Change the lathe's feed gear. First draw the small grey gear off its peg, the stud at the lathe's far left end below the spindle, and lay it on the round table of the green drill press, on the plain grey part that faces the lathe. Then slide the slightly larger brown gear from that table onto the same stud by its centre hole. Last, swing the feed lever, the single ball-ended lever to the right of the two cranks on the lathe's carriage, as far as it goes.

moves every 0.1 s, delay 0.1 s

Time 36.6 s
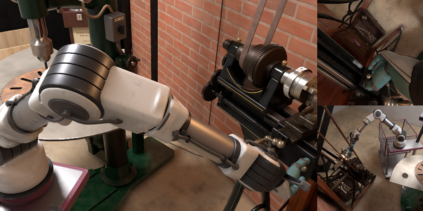C534 R587647392577505563496600496047t515514625i521581626m503572623r487580622e467565361

R468493475t500483499m501522501r500518499
R469492475t500492499i500507499m501517500r500509499
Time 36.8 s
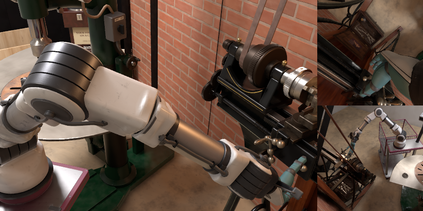C534 R579646386577505563496600497090t515493625i521602625m503594626r487601622e459562357

R473493478t500496499m501510499
R481495485
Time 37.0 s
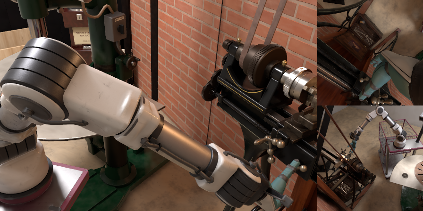C534 R575645382577505563496600497096t515491624i521603625m504601626r487604621e456560356

R487496489
R493497495
